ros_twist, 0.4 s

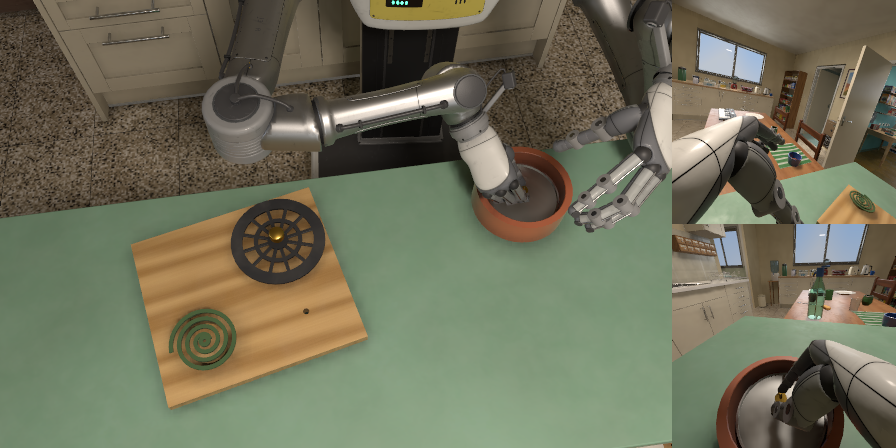R 483 141 52, -3 57 -82, 100 6 0, 6, tips 16 34 134, 17 64 136, 7 48 70, -11 45 63. L 636 113 344, 12 -78 -61, -97 2 -23, 104, tips 9 10 133, 25 -112 135, 6 -113 135, -11 -113 131. Camera 1055 -160 1025, -47 -2 -88, 2 100 -3

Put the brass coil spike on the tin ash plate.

right_twist: {linear: {x: 0.000, y: 0.000, z: 0.002}, angular: {x: 0.00, y: 0.00, z: 0.00}}
right_gripper: {position: 0.008}
right_thumb: {thumb_x: -0.003, thumb_y: -0.024, thumb_z: 0.006}
right_index: {index_x: -0.003, index_y: 0.023, index_z: 0.006}
right_middle: {middle_x: 0.000, middle_y: 0.000, middle_z: 0.000}
right_ring: {ring_x: 0.000, ring_y: 0.000, ring_z: 0.000}
left_twist: {linear: {x: 0.000, y: 0.000, z: 0.000}, angular: {x: 0.00, y: 0.00, z: 0.00}}
left_gripper: {position: 0.104}
left_thumb: {thumb_x: 0.000, thumb_y: 0.000, thumb_z: 0.000}
left_index: {index_x: 0.000, index_y: 0.000, index_z: 0.000}
left_middle: {middle_x: 0.000, middle_y: 0.000, middle_z: 0.000}
left_ring: {ring_x: 0.000, ring_y: 0.000, ring_z: 0.000}
